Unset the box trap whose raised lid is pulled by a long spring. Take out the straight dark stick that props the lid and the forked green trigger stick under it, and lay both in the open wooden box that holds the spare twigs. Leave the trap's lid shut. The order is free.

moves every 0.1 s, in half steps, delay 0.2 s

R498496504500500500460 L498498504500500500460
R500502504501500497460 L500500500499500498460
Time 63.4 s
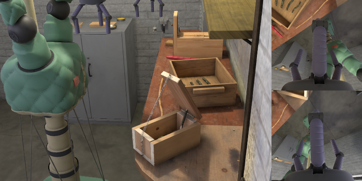C526 R463573506500600500479500402102e385506547 L509586605500600500479500402102e446509664

R505510509504500495460 L502506492494502494460
R513526513509502488500 L507520477487502489500
R522542522515502482460 L512534462480504482500
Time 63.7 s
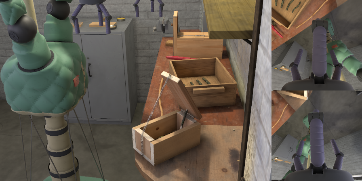C526 R463573506500600500479500402102e385506547 L509586605500600500479500402102e446510664

R530554527518502475460 L517546450472506477460
R534562529520502472469 L521552441466506471474
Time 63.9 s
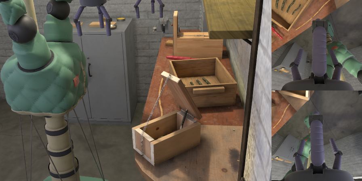C526 R464575507503600502479503402089e385506546 L510588603503600497479498402097e445509664

R535564531520504472500 L523554437464508470500
R534564533520504472500 L522556436463508469500
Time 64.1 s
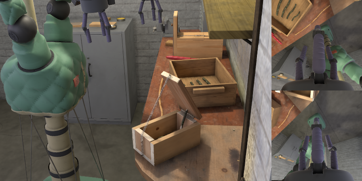C526 R467580509509599508479510403062e385507546 L512592599509599490477492403062e445509664

R537566534520504472500 L522554436463508469500
R538566536519504470500 L520554437463506469500
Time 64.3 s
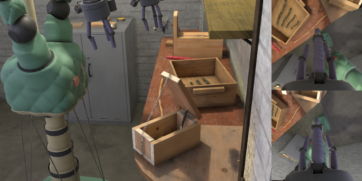C526 R470586511518597514479518404057e384507546 L514597593517596479474484405056e445509665

R538566536519506470500 L519554438463508469500
R536568537519506470500 L518552440461508470500
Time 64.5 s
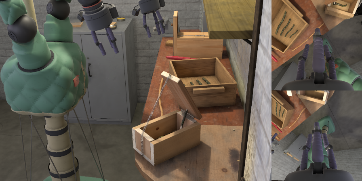C526 R474594515528594521480527406039e385509544 L517603585527590466468475409056e446511664

R537568539521506469500 L516552441461508470500
R538570540519508470500 L517550443462508471500
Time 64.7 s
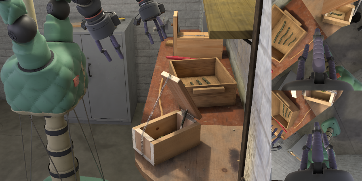C526 R478600518537589526481535408039e386511543 L518609580534583456464468412056e448513663

R541570541519508470500 L514548445460510472500
R541572541519510470500 L512546446460510472500
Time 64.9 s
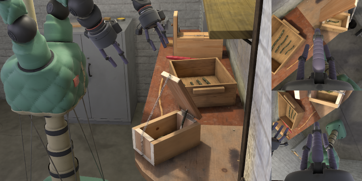C526 R480605520543585530483540410039e387512542 L520612576538576448460463416056e450515662

R543574542518510468500 L510546450460510472500
R543576542517512469500 L508544451460510472500
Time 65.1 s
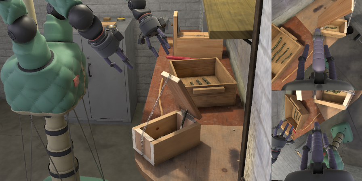C526 R484611523551579534484547413039e389515541 L521617570543567439454458422056e453519660

R546576538515512470500 L508542455460512472500
R547576535515514470500 L507540456460512472500
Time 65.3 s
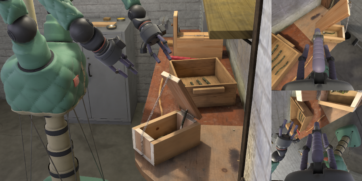C526 R488618527559572537486554417039e392519539 L522621565545556430448453429056e457525657

R550576526512516470500 L503542459460510472500
R554578517510518471500 L501540460459510473500e558608461
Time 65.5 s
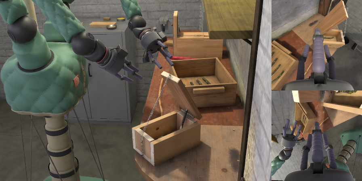C526 R493627531568563538489560421039e397528536 L524626560547540421440449438056e464536653

R557574498507518473500 L498540462460510475500
R561572482504520475500 L499536463461510474500
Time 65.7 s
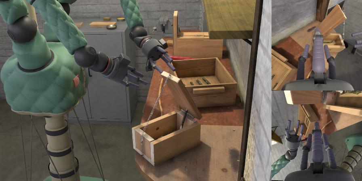C526 R497632532573557537490563423039e399532535 L524629557547530417436447444056e467540652

R563564469499518479500 L497536467461508474500
R564556462496516486500 L493536469460508472500
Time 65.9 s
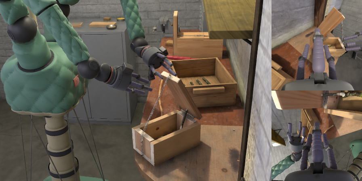C526 R502639533580550534491566425039e403540534 L524633553546516413430446453056e472549648

R557542466495512491500 L490534471461508474500
R545530478494508494500 L492530475464508475500
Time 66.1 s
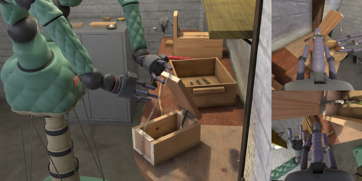C526 R509647529585543529491567426039e410551532 L524637549544499410423447463056e476565643

R527516491 L493522481472506480500
L493514488479504485500
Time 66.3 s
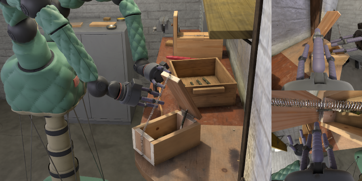C526 R513651526587542526490566426039e411554531 L524640547542488410420449469056e477571641

L494506494488502491500
R499494503
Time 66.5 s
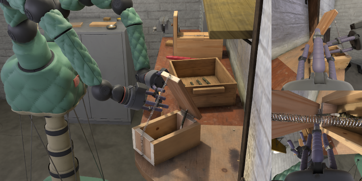C526 R516653525588541524490565425039e413557531 L523642544539477411416452476056e477581639

L498496501497500499500
hold
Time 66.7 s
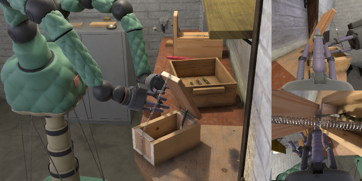C526 R516654525588541524490565425039e414558531 L523643543537471412414454479056e477586637

hold
hold
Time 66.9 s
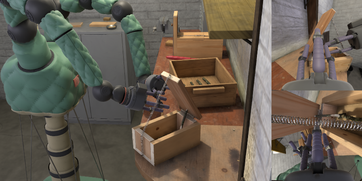C526 R516653525588541524490565425039e414558531 L523643543537470412414454480056e477587637

L498496504
hold
R498492504 L497494507
L497494507
R496492505
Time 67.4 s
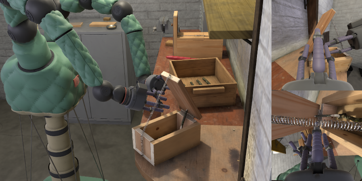C526 R516653525588541524490565425039e414558531 L523643543537470412414454480056e477587637

hold
hold
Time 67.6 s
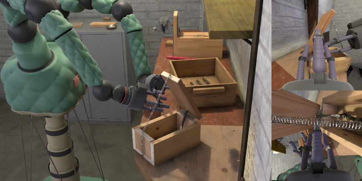C526 R516653525588541524490565425039e414557531 L523643544537470412414454480056e477586637

R499496503
hold
R503502501498500501500 L499494498
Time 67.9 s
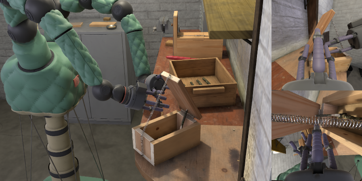C526 R516653525588541524490565425039e413557531 L523643544537470412414454480056e477586637

R507510496 L500494493
R524524493498502501500 L506494483498498501500
R543536493497502499500 L510492473499496503500
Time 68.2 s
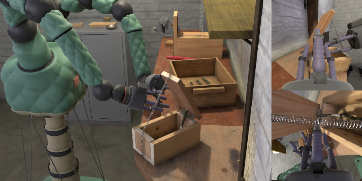C526 R516653525588541524490565425039e414558531 L523643543537470412414454480056e477586637

R557544501496502500500 L513490464
R560542506 L516484460
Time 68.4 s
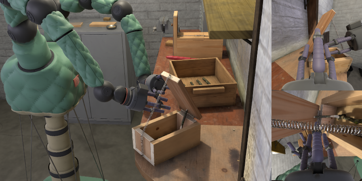C526 R518655524588542523489565424039e415559531 L523643542537470412414454479056e476587636

R551536507498500501500 L513486464
R539528507 L512484470
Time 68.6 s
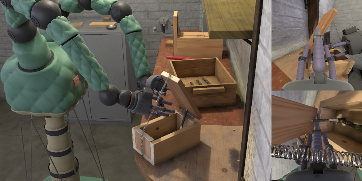C526 R523659524588542523489564424039e419564531 L524642539538470413414453478056e475587634

R528524504500498500500 L511486475
R520516502502498499500 L508488482
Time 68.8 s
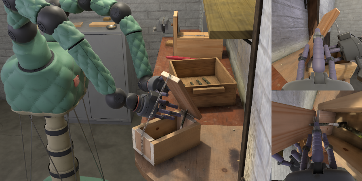C526 R528663524588542522489563423039e423568531 L526641535538470413415453478056e475588631

R514512501 L503492486
R512508500 L502492492
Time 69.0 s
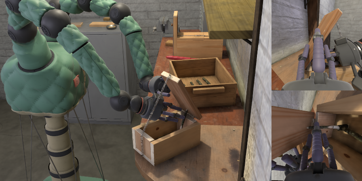C526 R531665524588542523489564424039e425571531 L527640533539470413415453478056e474588630

R508506502500498500500 L501492497
R505502501
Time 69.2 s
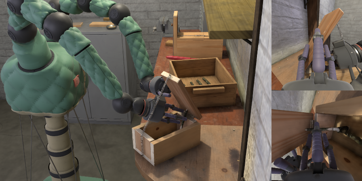C526 R533667524588542524490564424039e427574530 L528640531539470413415453478056e474588629

hold
R499500503
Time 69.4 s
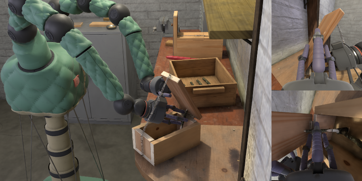C526 R534668524588542524490564424039e427575530 L528640530539470413415453478056e473588629

R499496503500500500461 L498496504500500500460
L498496504500500500460
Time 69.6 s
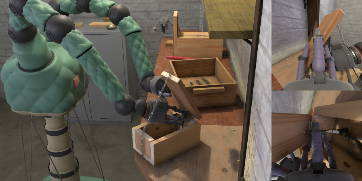C526 R534668524587542525491564424039e428575530 L528640530539470413415453478056e473588629

L498496504500500500460
hold
hold
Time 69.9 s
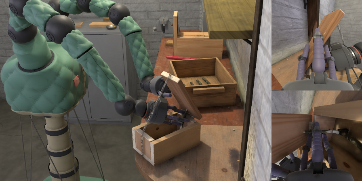C526 R534669524587542525491564424039e428576530 L528640530539471413415453478056e474588629

L499496503500500500460
L499496503500500500468
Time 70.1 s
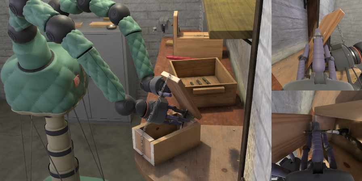C526 R534669524587542525491564424034e428576530 L528640530539471413415453478049e474588629

hold
hold
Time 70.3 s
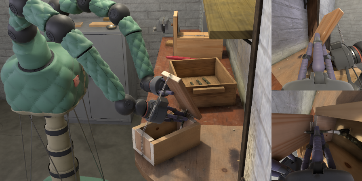C526 R535668524587542525491565424015e428575530 L528640530539471413415453478031e474588629

hold
hold
hold
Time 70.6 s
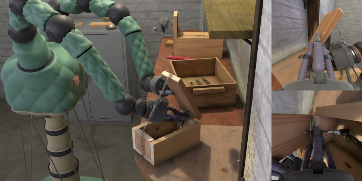C526 R535668524588541525491565424014e428575530 L528640530538471412415453478031e474588629

L500496500
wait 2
L503496501497500502500
L505494504494500506500
L511492507490500511500
R495502503 L515492510489500516500
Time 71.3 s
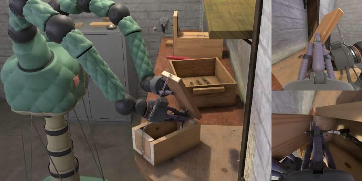C526 R535668524588541525491565424014e428575530 L528640530538471412415453478031e474588629

R487496505 L515492510488500514500
R476488507497502502500 L511494507491498512500
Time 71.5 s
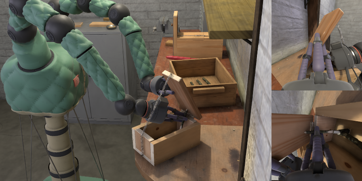C526 R535668524588541525491565424014e428575530 L529639531539470413416451479031e474588629

R461472509495504503500 L508494505
R447458513492504502500
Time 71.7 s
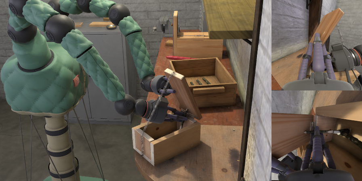C526 R534668524588541525491564424014e428575530 L530639532540469414418446481031e474589629

R427438506490504506500
R411428499488504512500 L499496503
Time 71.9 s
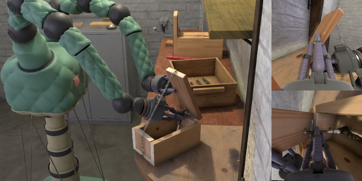C526 R531666525587543523490563423014e426572531 L531639532541469414419444482031e474589629

R409414500494500522500
R423408511501494532500
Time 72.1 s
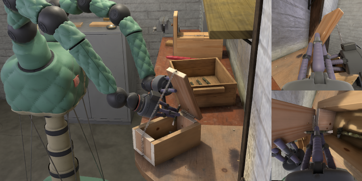C526 R526662525587544521488561422014e421566532 L531639532541469414419444482031e474589629

R452404533506490538500
R482406555508488537500
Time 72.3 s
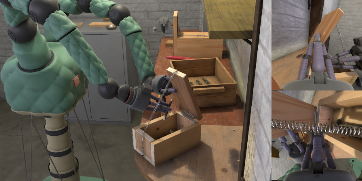C526 R516653525584551519483558420014e412550534 L531639532541469414419444482031e474589629

R507408575509488534500
R525408585510490532500
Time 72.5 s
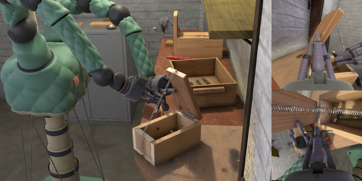C526 R512647527579558521479557421014e411545534 L531639532541469414419444482031e474589629

R539414593508492530500
R548422597507494528500
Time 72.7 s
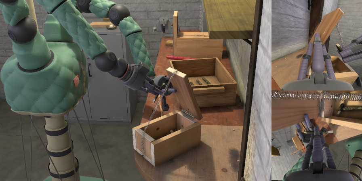C526 R512639532571565525476557421014e411535535 L531639532541469415419444482031e474589629

R556438602505494527500
R562454605503496528500
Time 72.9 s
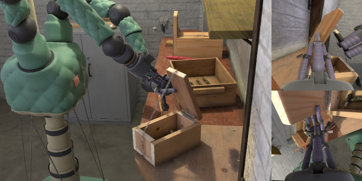C526 R516630542562572530472556422014e416525538 L531639532541469415419444482031e474589629

R566478607500500531500
R570500610498502532500
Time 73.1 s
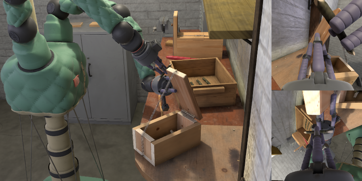C526 R522625551556577532469555422014e421523541 L531639532541469415419444481031e474589629

R567526609495504531500
R566544607493506532500 L499496503498500501500
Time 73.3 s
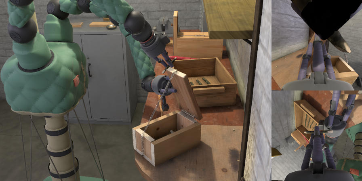C526 R526623558550580532465553422014e424523543 L531639532542469415419444481031e474589629

R560562601492508530500
R557572596490508529500
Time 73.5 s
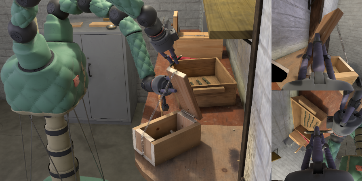C526 R533625567542585531460548422014e432526549 L531639532542469415419444481031e474589629

R553580592489508528500
R550584591488510526500
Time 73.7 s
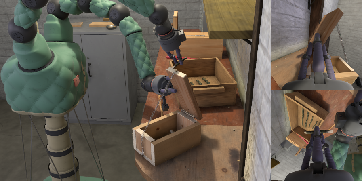C526 R538630576533590528454542422014e442531555 L531639532542469415420444481031e474589629

R543584588487510524500
R536580583487510522500
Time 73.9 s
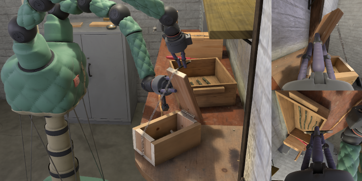C526 R545639586524594523447533422014e454543565 L531639532542469415420444481031e474589629

R526562566489508516500
R516542546492506510500
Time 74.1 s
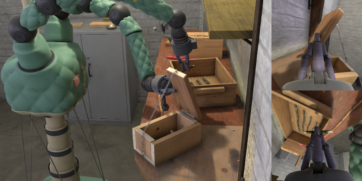C526 R549647594517597519443525422014e461553572 L531639532542469415420444481031e474589629

R505520525
R500508512498502501500
